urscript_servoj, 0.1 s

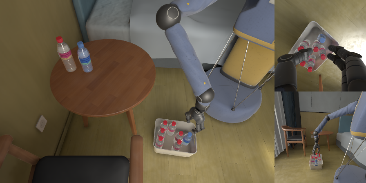R joints 81 20 -128 97 -49 -13 95, 639 -65 305, 0 3 -100, 35 94 3, 48, tips 0 -36 176, 15 35 178, -15 34 178. Torso joints 444. Camera 1286 -2 1363, -46 -40 -79, -66 75 1
servoj([1.4054, 0.3526, -2.2282, 1.6889, -0.8473, -0.2286, 1.6563])
rq_move(175)
set_thumb([0.000, -0.036, 0.176])
set_index([0.015, 0.035, 0.178])
set_middle([-0.015, 0.034, 0.178])
set_torso([0.444])

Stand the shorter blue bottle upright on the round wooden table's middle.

servoj([1.3183, 0.3370, -2.1964, 1.6201, -0.8364, -0.2695, 1.6107])
set_thumb([0.000, -0.035, 0.176])
set_index([0.015, 0.034, 0.177])
